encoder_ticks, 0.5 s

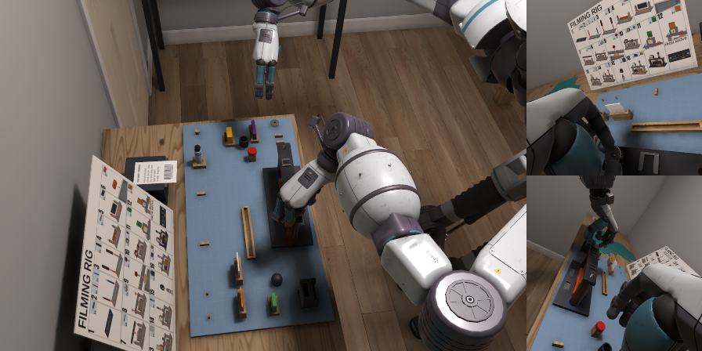R joints 88 70 -54 106 117 -63 -47, 666 -296 185, 6 20 -98, 28 94 21, 48, tips 21 24 153, 33 93 155, 9 93 155. L joints 121 40 -96 125 55 -103 116, 648 105 136, 0 0 -100, -84 -55 0, 8, tips 24 -39 133, 26 -79 135, 9 -54 92. Torso joints 408. Base. Camera 828 760 1167, -9 -60 -79, -99 13 1
3054,2849,1439,3251,3376,1330,1508,48,21,24,153,33,93,155,9,93,155,3425,2506,956,3474,2675,879,3367,8,24,-39,133,26,-79,135,9,-54,92,408,0,0,2048

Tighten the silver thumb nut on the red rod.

3054,2849,1439,3252,3375,1330,1509,49,21,24,153,33,93,155,9,93,155,3427,2524,954,3486,2658,918,3310,0,24,-42,132,27,-75,134,9,-54,88,408,0,0,2048
